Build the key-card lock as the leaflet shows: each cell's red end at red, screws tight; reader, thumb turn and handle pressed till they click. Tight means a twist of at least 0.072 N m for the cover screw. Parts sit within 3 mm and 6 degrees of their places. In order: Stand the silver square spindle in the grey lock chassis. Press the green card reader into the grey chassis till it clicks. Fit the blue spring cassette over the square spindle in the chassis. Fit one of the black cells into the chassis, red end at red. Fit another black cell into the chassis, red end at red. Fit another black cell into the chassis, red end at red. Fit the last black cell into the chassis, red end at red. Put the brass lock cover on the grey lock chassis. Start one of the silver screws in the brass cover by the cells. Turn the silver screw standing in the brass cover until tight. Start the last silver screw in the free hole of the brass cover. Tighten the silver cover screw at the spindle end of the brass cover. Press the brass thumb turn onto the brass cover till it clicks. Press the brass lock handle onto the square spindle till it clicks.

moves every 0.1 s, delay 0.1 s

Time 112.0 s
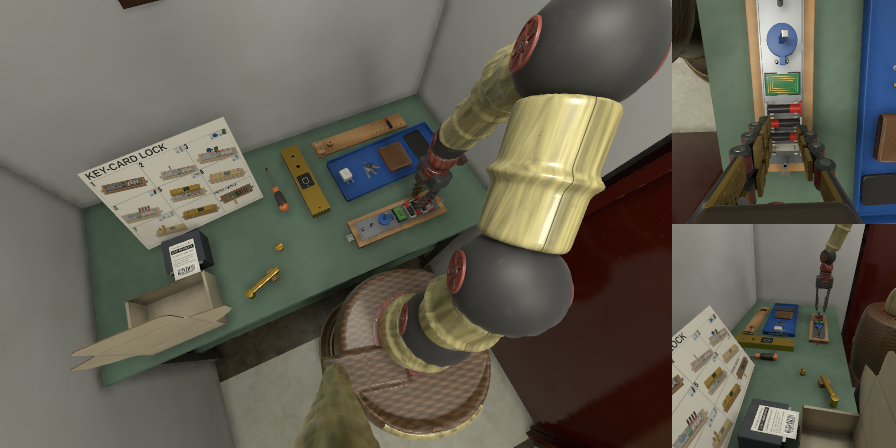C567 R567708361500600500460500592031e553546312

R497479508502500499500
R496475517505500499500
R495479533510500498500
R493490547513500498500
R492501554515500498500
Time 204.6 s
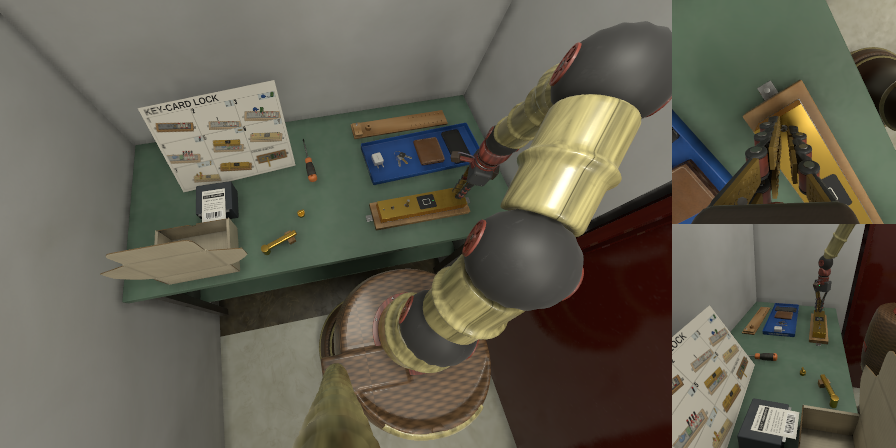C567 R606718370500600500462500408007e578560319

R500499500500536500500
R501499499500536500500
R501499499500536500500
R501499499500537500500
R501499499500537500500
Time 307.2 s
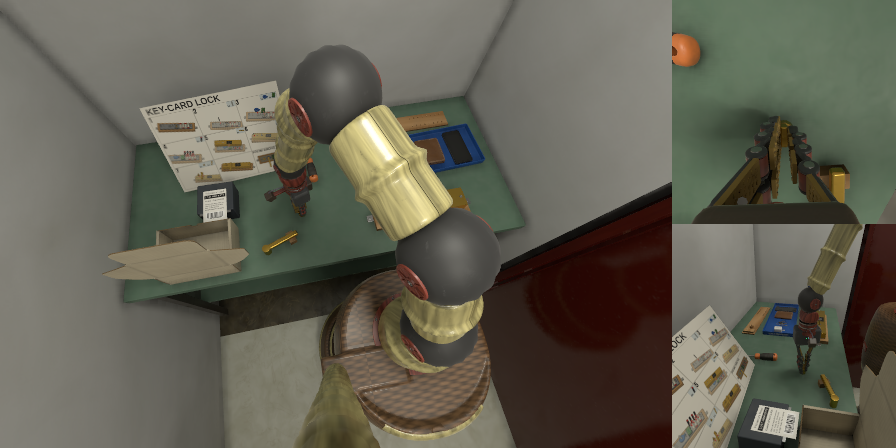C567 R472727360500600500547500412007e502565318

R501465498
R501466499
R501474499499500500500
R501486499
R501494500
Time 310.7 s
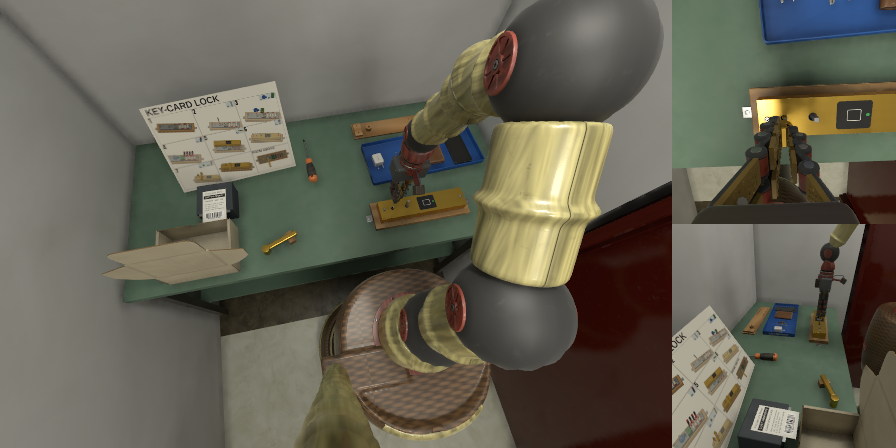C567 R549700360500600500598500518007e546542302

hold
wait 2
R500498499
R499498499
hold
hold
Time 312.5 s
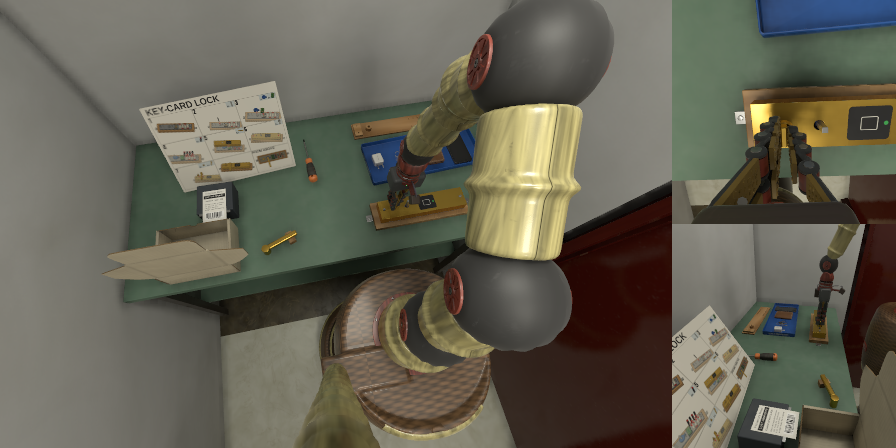C567 R549713359500600500598500518007e547549311

R500504500
R500502500
R500501500
hold
hold
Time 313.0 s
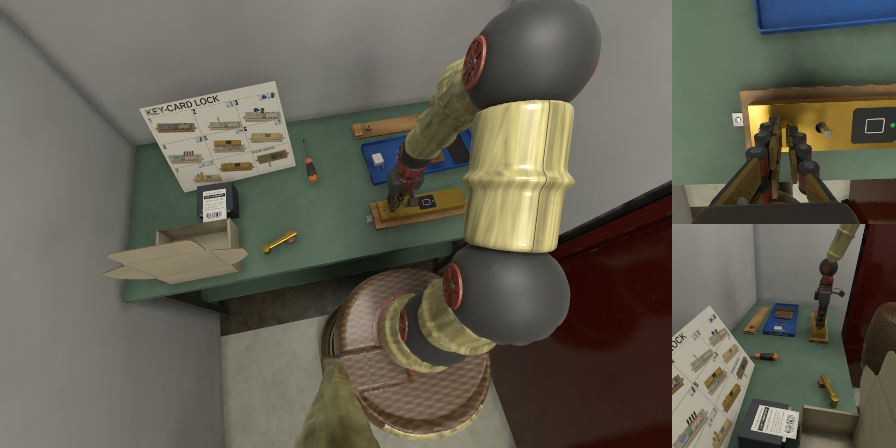C567 R549715359500600500598500518007e547551314

R500504499500500500500
R500507499
R500510499
R500512500
R500515500
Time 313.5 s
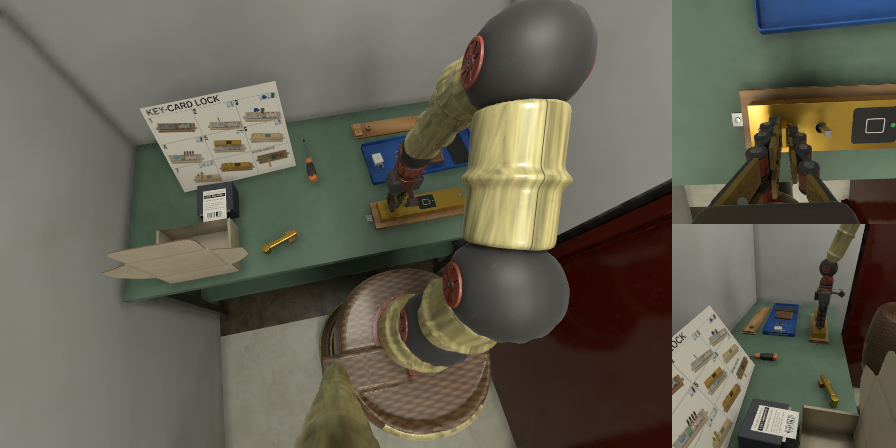C567 R549716360500600500598500518007e547551316

R500518500
hold
hold
R500513500
R500508500
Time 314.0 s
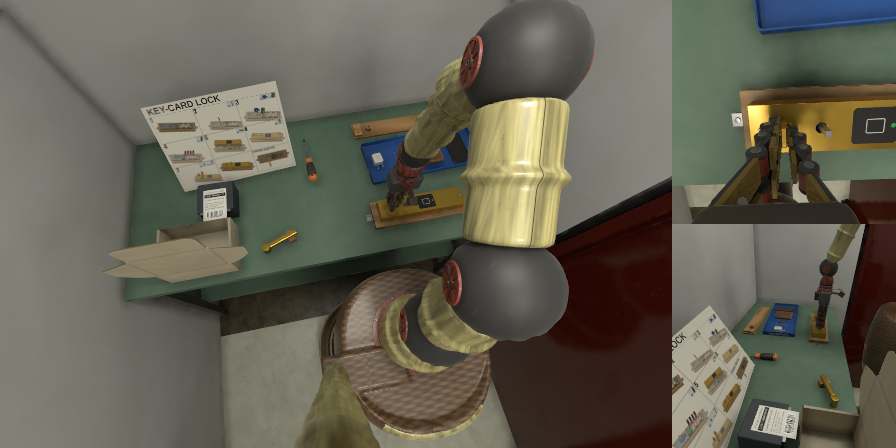C567 R549716361500600500598500518007e547552317

R500502500
R500498500
R500497500
hold
hold
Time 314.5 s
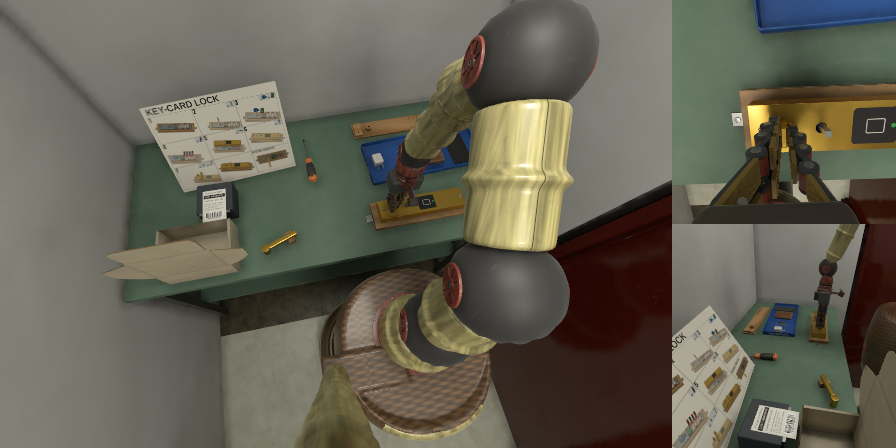C567 R549715359500600499598500518007e547551314

R500497500501500500510
hold
hold
hold
hold
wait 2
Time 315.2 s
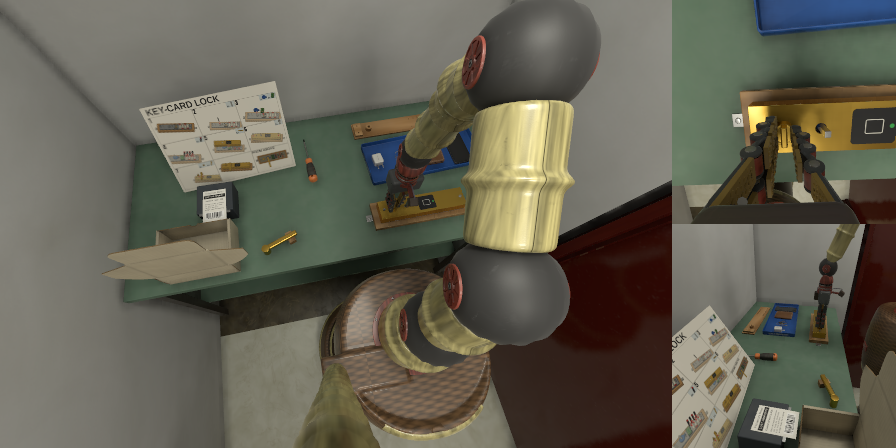C567 R549715359500600500598500518017e547551314

hold
R501497498
R501494499
R500489499
R500481499
R500478499
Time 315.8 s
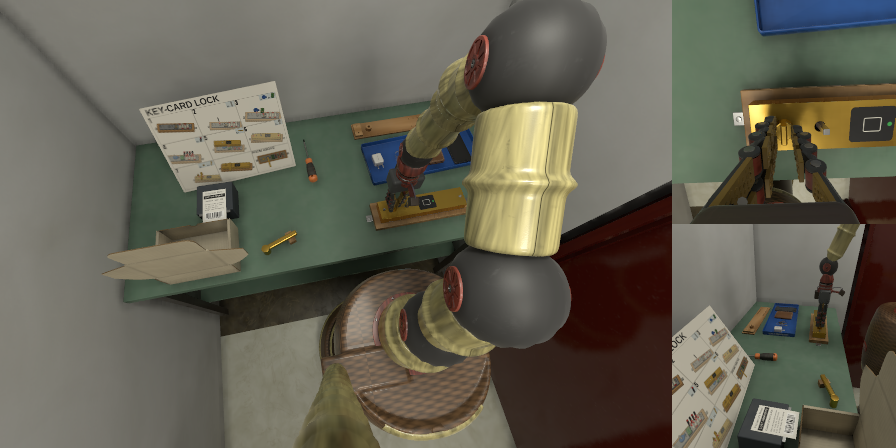C567 R549713359500600500598500518017e547549312

R501481499
R501488499
hold
R500498500
R500499499
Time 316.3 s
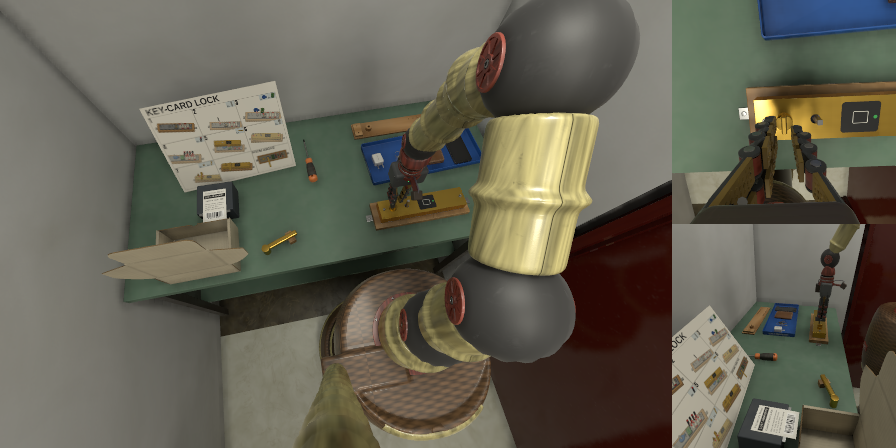C567 R549706359500600500598500518017e547545306

hold
R500495498500499500521
R500490499500497500500
R495483499501494500500
R486477498503490500500
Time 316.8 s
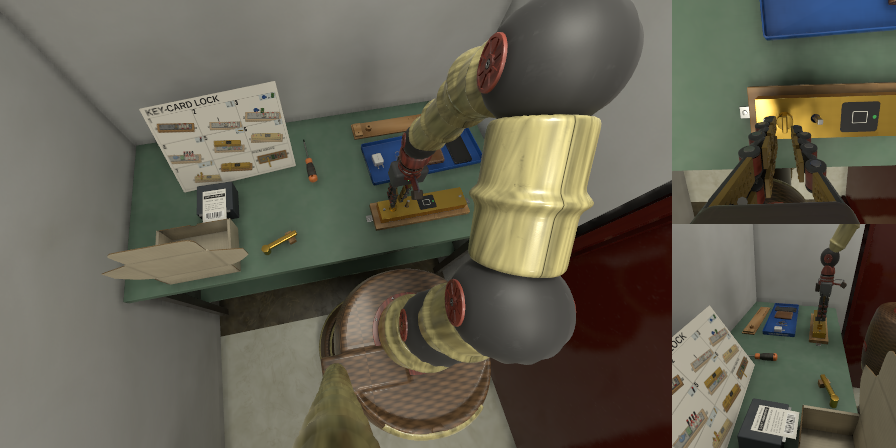C567 R549704359500600500598500520017e546544305

R475478496504487500500
R464487496506484500500
R458498495507482500500
R457505495506482501500
R459508494505481501500
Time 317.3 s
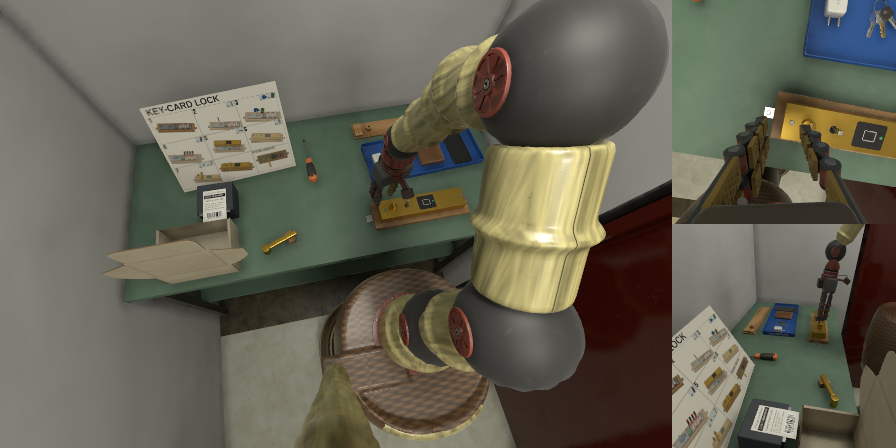C567 R535697359500600509590496543038e540539296

R460509493504481501500
R461507491503481501500
R462506489502481500500
R463505488501480500500
R463504487500480500500
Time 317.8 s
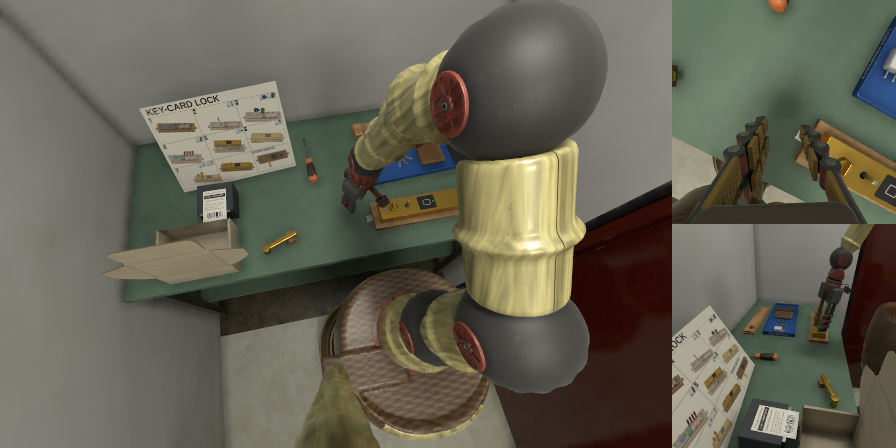C567 R514701355497599515570492571038e532541295

R463503487500480500500
R464502485500480500500
R465501485500480500500
R465501484500481500500
R464501484501481500500
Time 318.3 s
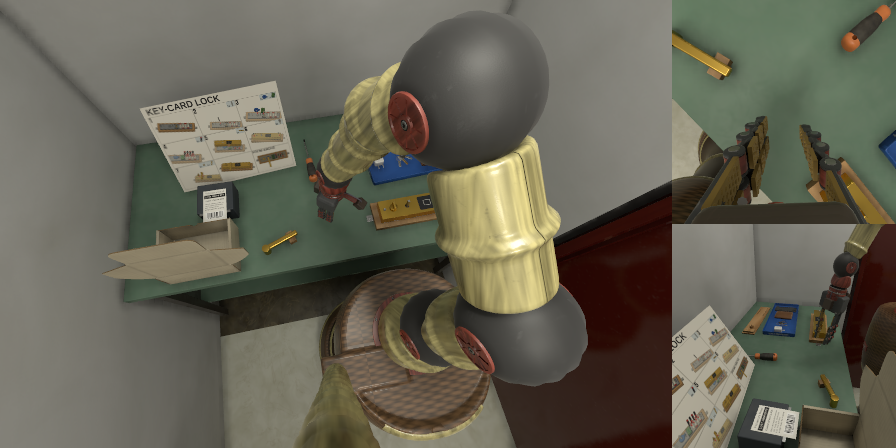C567 R496703349494599513544491589038e524542294

R464500484501480501500
R464499484501480501500
R464498483501481500500
R464497483501481500500
R463497483500480499500
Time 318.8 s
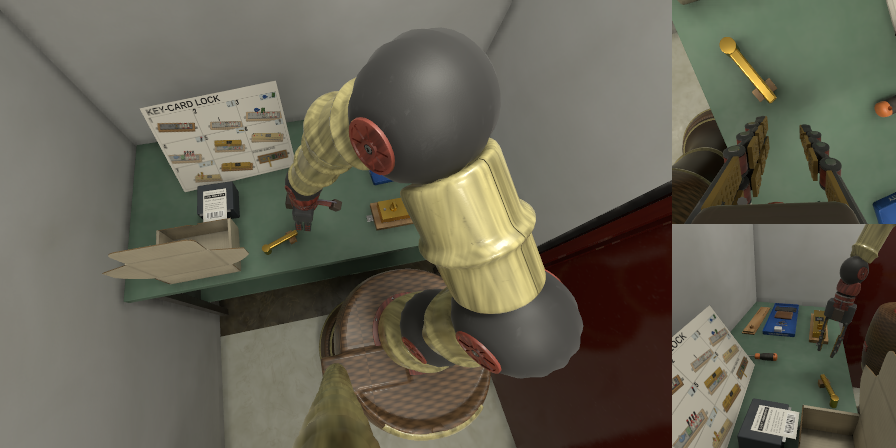C567 R475703341490599513507488599038e516544292

R463497482498481497500
R462498482496481496500
R463501482495482495500
R466504484496484495500
R471509486496486496500
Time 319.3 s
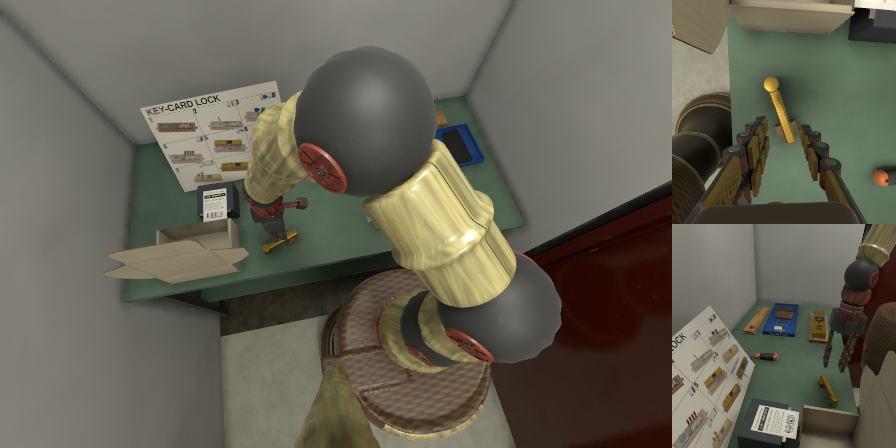C567 R455703332494600506472493596038e505546291

R477514488497488497500
R484517491497490498500
R491518494498492499500
R496515497499494500500
R500510499500496500500
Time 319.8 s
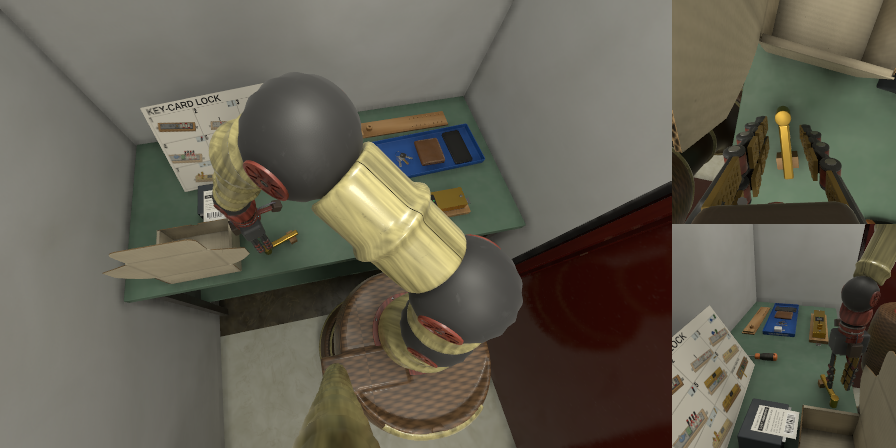C567 R444711327500600500453500588038e493554294

R501504499
hold
hold
R502498500500499500500
hold
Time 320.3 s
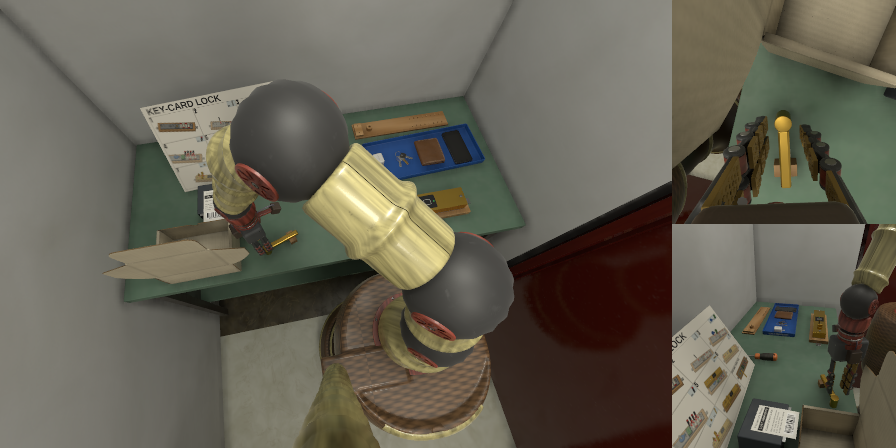C567 R444714327500600500450500587038e491556295

hold
R501502499
R501506498
R502513498
R502518499
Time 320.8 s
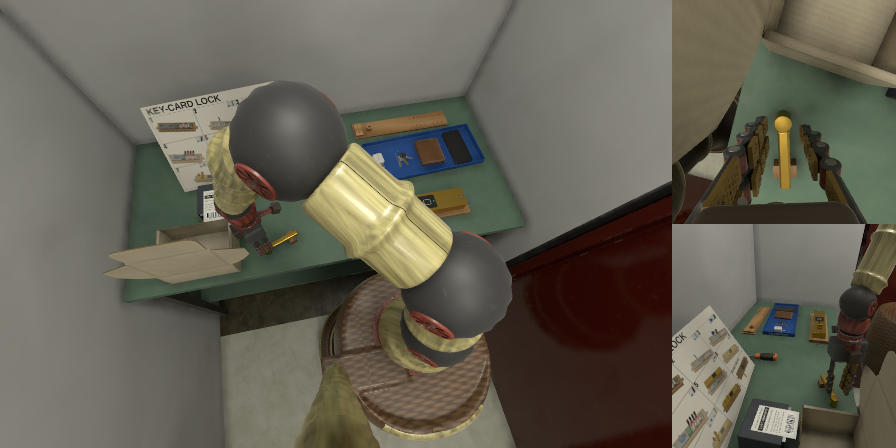C567 R444716327500600500449501586038e490557296

R502522500
R502522500
R502518499
R502512499
R501506499
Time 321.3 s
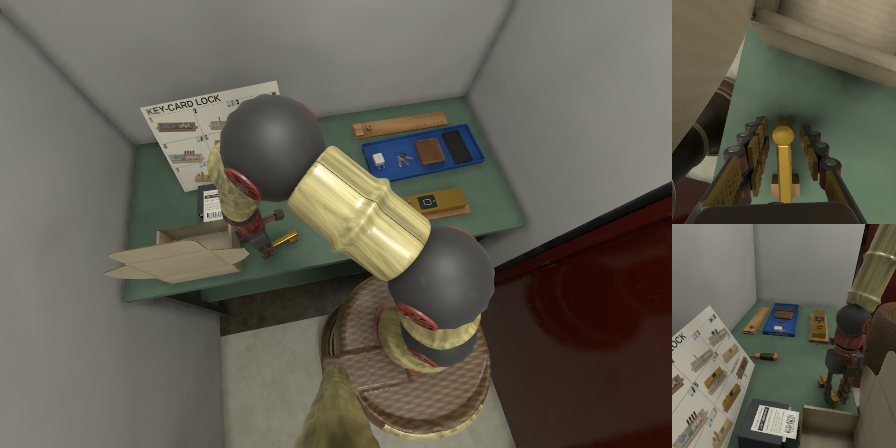C567 R445727327501600499449501586038e485564299

R501502499
hold
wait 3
R502499499
hold
R502498499
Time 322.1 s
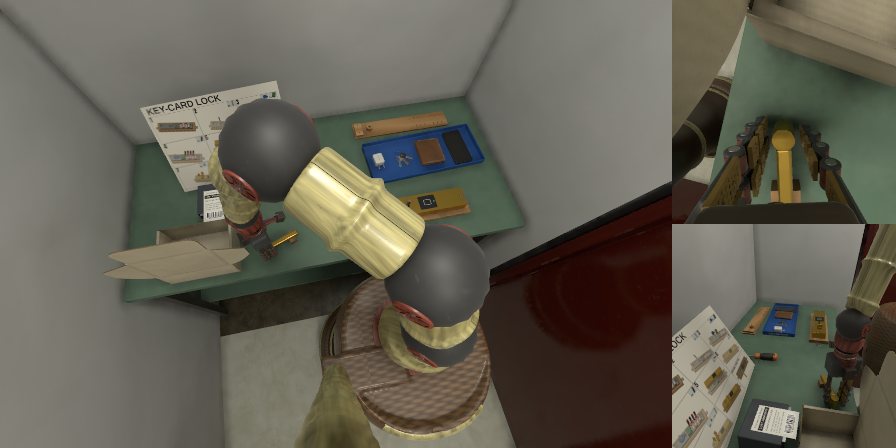C567 R444729327500600500449501586038e484566300

hold
hold
hold
R501498499500500500462
hold
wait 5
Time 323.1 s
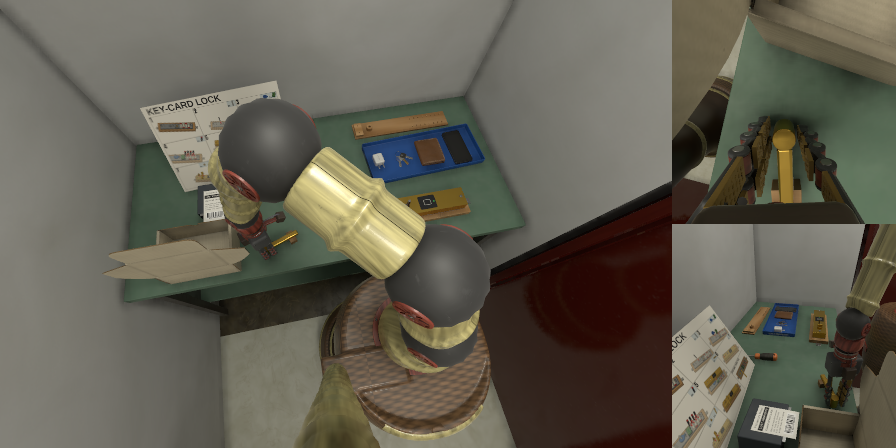C567 R445729327500600500449501586028e484566300

hold
hold
hold
R501497499
R501495499
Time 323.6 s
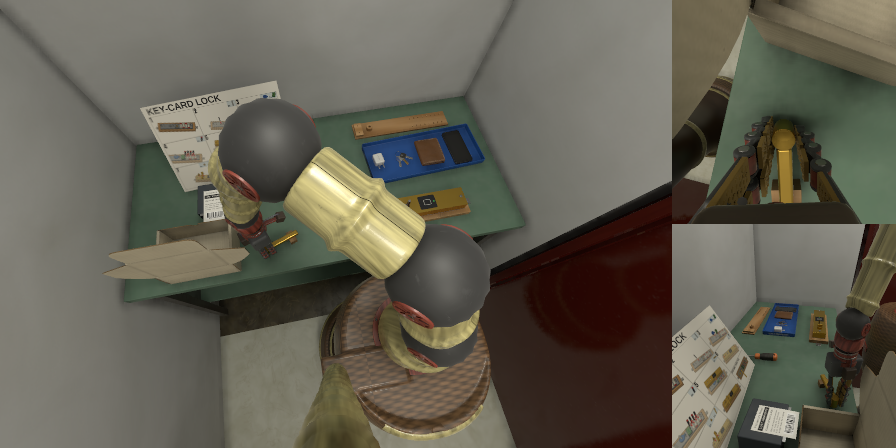C567 R445729327500600499449501586024e484566300

R501487500
R501475500
R501465499
R502460498
R501463499
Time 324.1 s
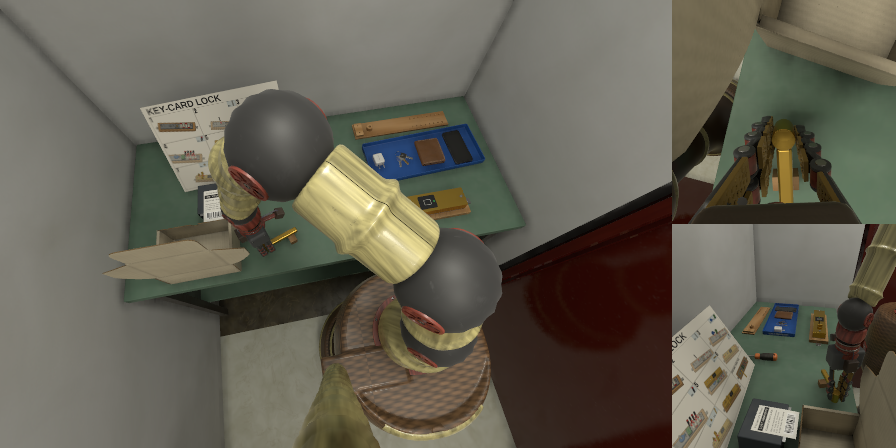C567 R445721327500600500449500586024e489560297

R501472500500499500500
R501484500
R500492500
hold
hold
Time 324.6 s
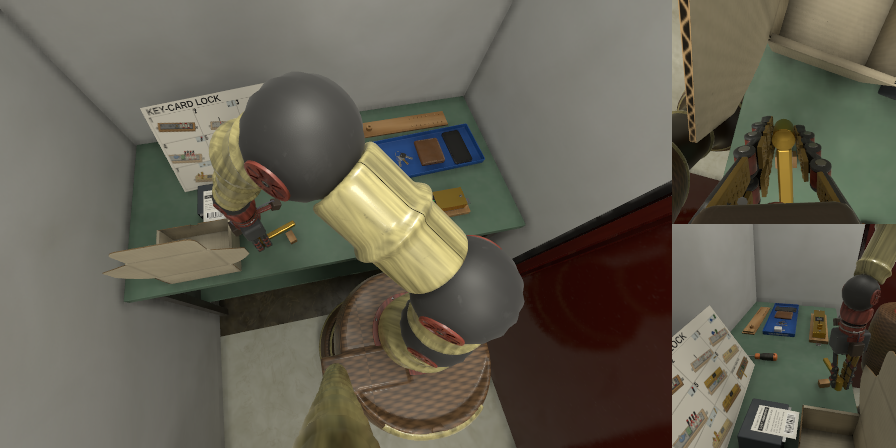C567 R444709327500600500448500586024e494553293

hold
R502492499501502500500
R504485500501505500500
R510477503501508502500
R519474507502511503500
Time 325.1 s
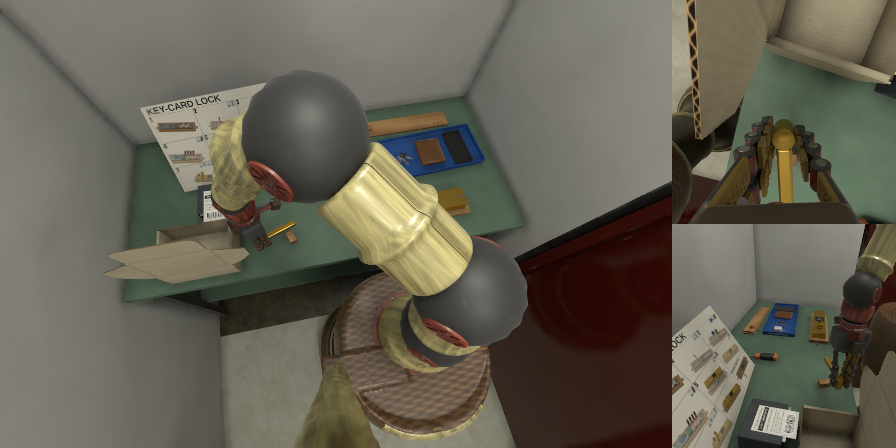C567 R445707327500600500451499587024e496551292

R529477513504515505500
R536484516505517506500
R539492517505518507500
R538496517505518506500
R538499517504518505500
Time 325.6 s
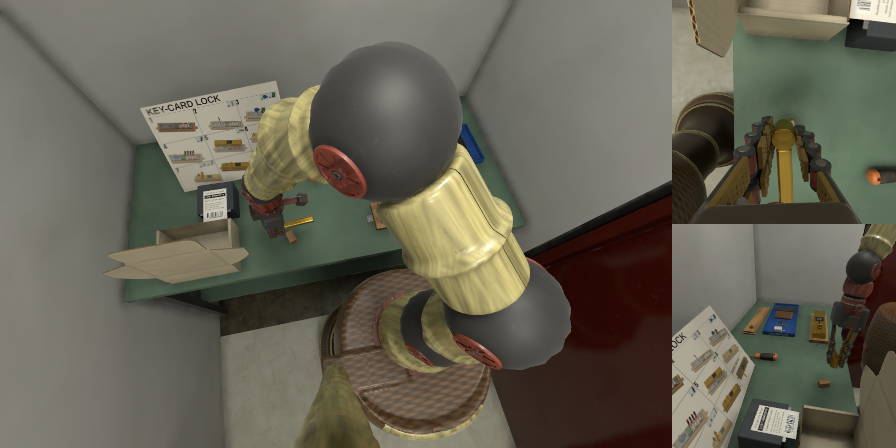C567 R459698334490599508476490597024e511543288

R537501517503519503500
R538501517501519502500
R538500516500519501500
R538499516499520500500
R538499516498520499500
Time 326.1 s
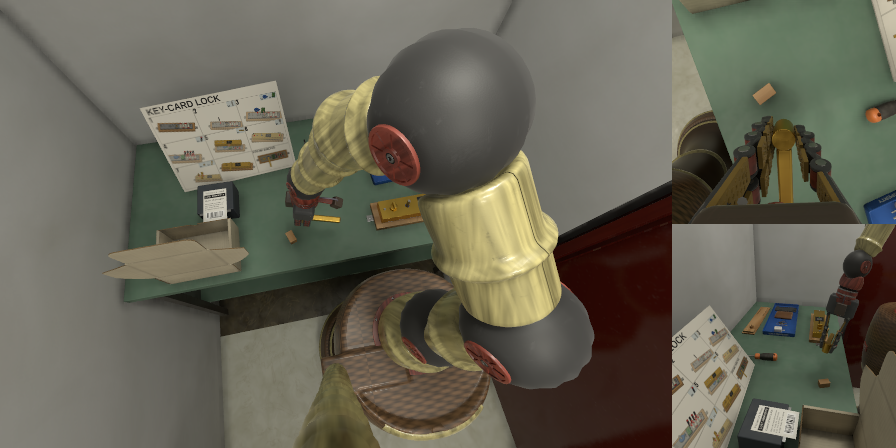C567 R478699343487598515511486598024e521541288

R537498516498520500500
R537497515499520500500
R538497514499520500500
R538496513499520500500
R538496513500520501500
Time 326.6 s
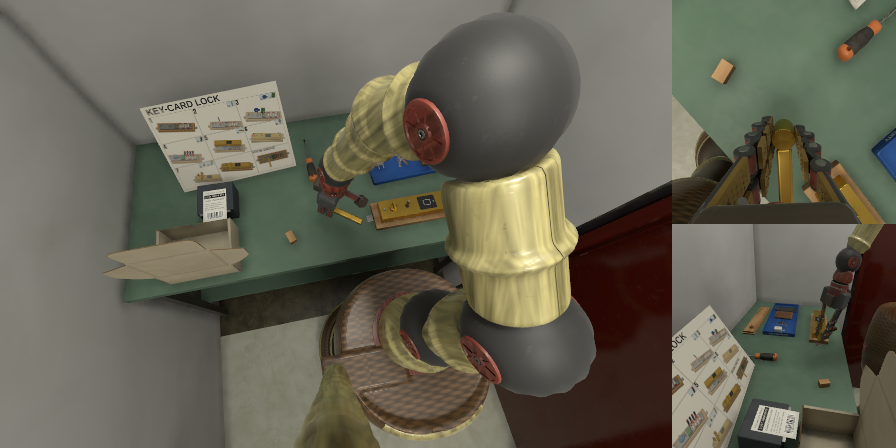C567 R497699350491598516545490589024e528540291

R538495513500519501500
R539496512499519500500
R540495511499520500500
R541495510498520500500
R541495509496519499500
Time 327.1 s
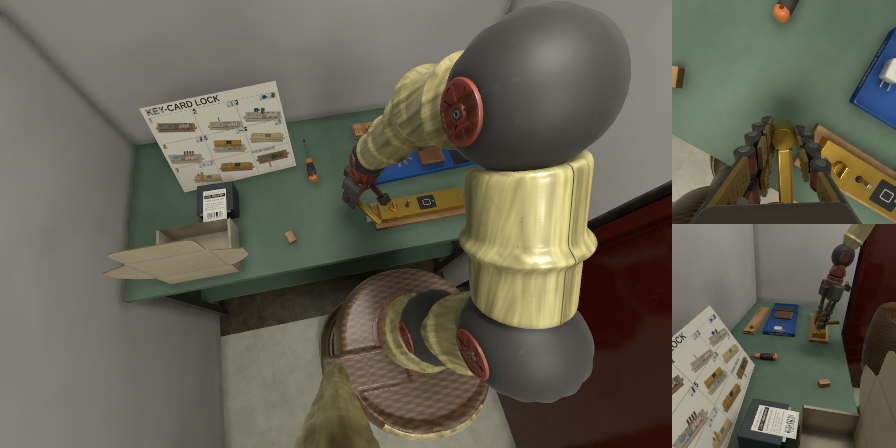C567 R517697357495598517573492567024e535539292

R542495508494519499500
R542495507493518499500
R541495506493517499500
R539496504493516499500
R536496503494514499500
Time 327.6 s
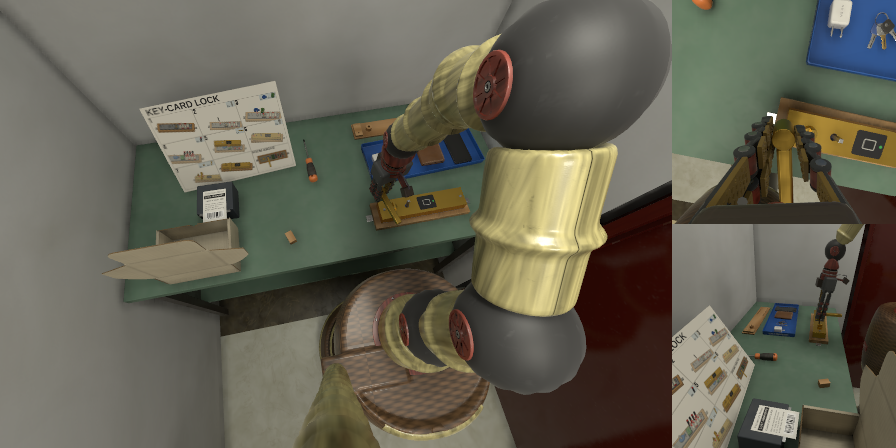C567 R538696360499600508592498540024e542539295

R533495502495512499500
R527496502496509499500
R522496501497507499500
R515497501499505499500
R509497501500503500500
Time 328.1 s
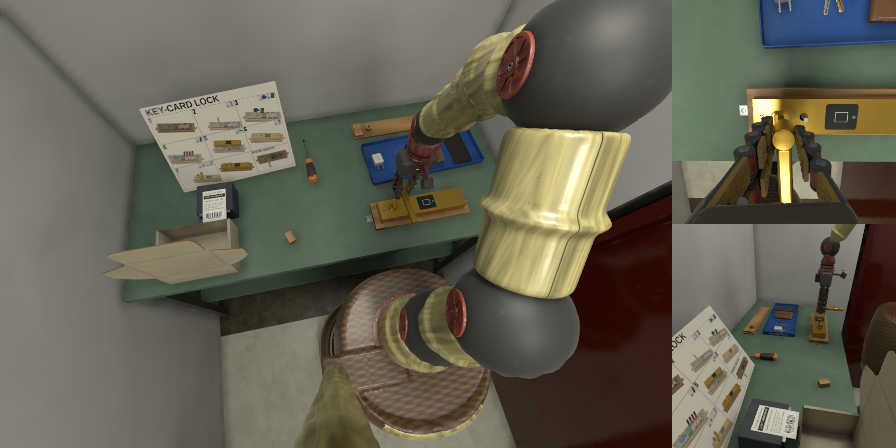C567 R553695361500600500598500521024e548540299

R504498499
hold
hold
hold
hold
hold
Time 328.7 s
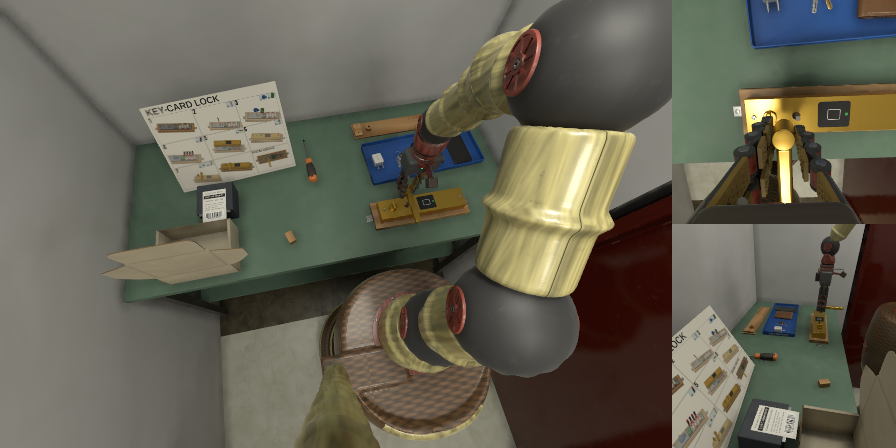C567 R556694362500600500598500519024e549540299

R500498499
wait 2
R501500499
R502503499
R505507499
R508511500
R510515499
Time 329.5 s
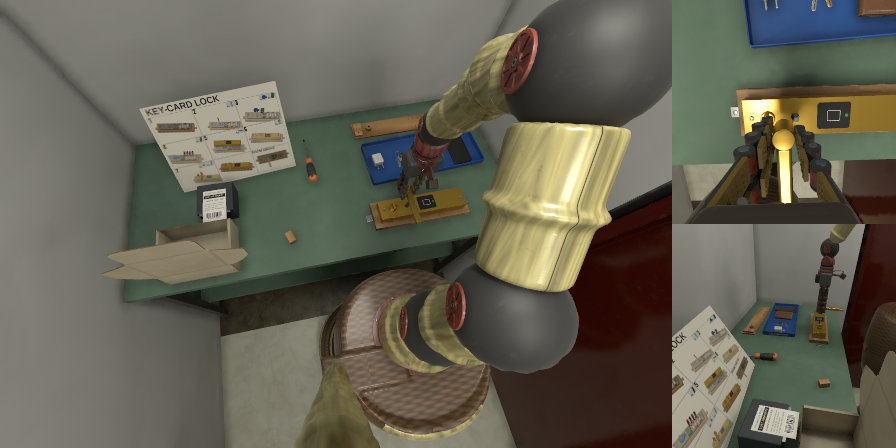C567 R557697362500600500598500519024e549541301

R510517499
R510515499
R508512499
R504511499
R501509499
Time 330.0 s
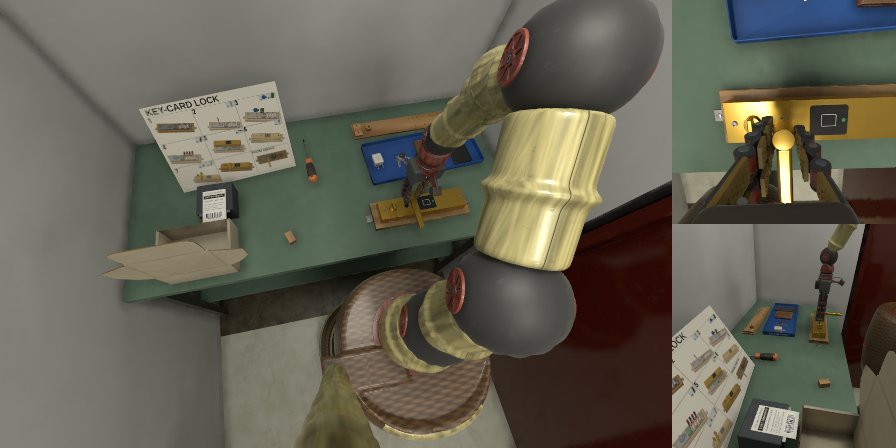C567 R561705362499600500598501519024e552546307

R500506499
R500504499
R500503499
R500502499
hold
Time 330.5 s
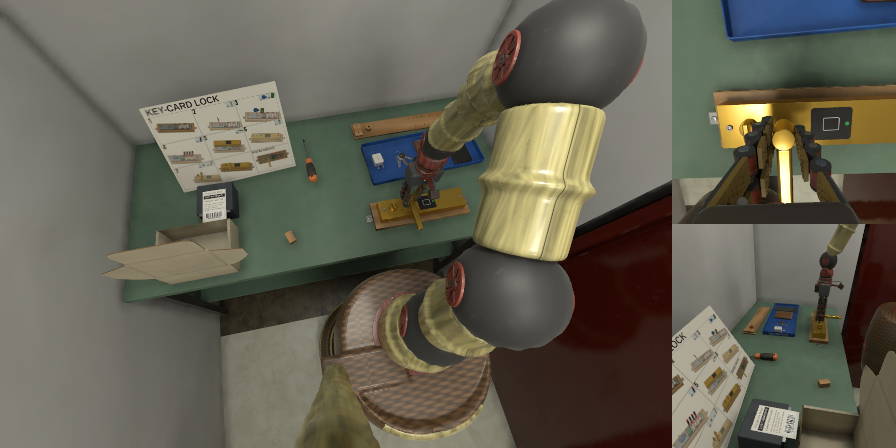C567 R562710362500600500598500519024e553548310

hold
hold
R500498498
R501500497
R501503496
R500506497
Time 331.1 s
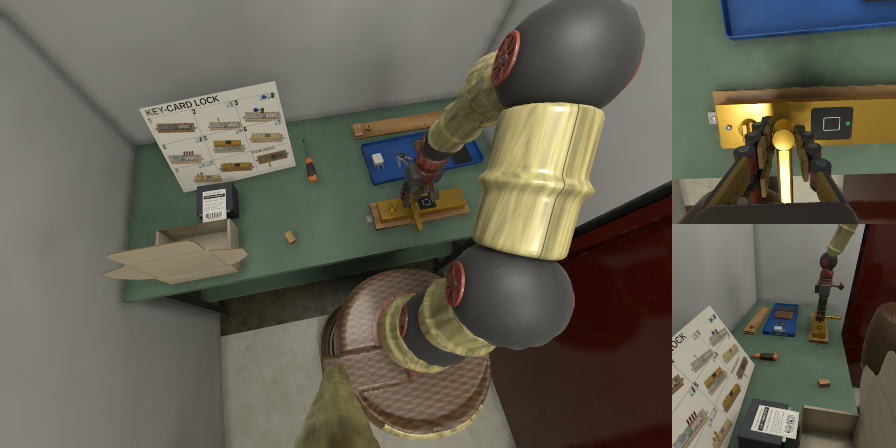C567 R562711361500600500598500519024e553549311

R500508498
R500509499
R500507499
R500503499
hold
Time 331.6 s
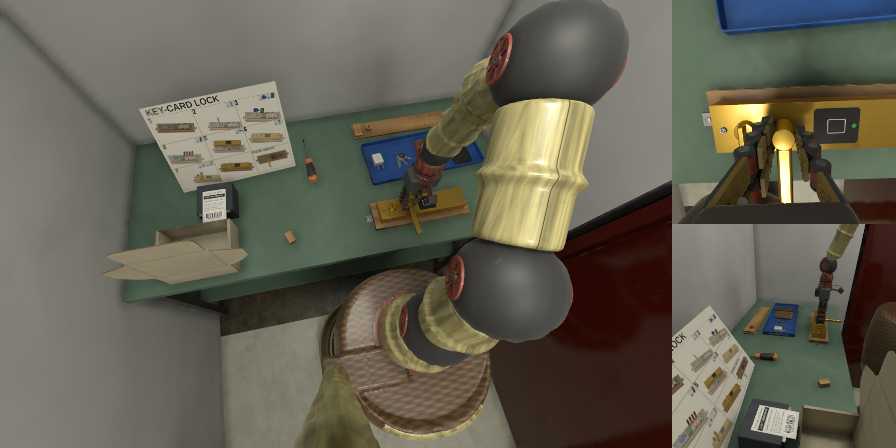C567 R562715361500600500598500519024e554552314

hold
R500505500
R500509500
R500513500
R500516500
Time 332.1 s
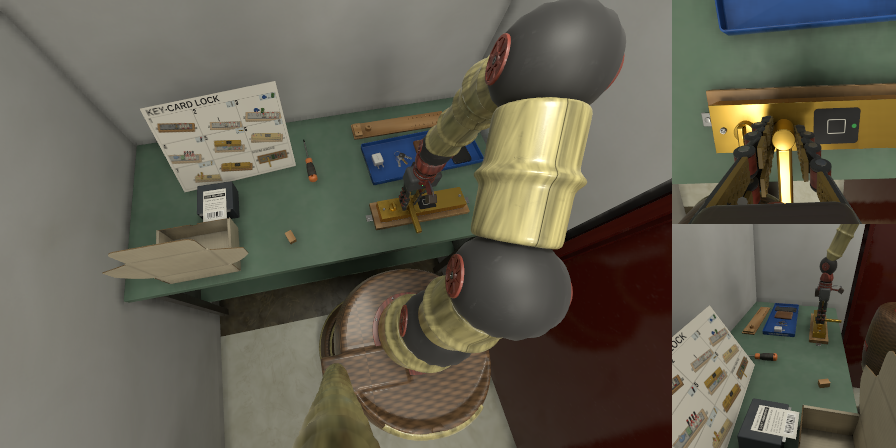C567 R562715362500600500598500519024e554552316

R500516500
R500512499499500500500
hold
hold
R500502498
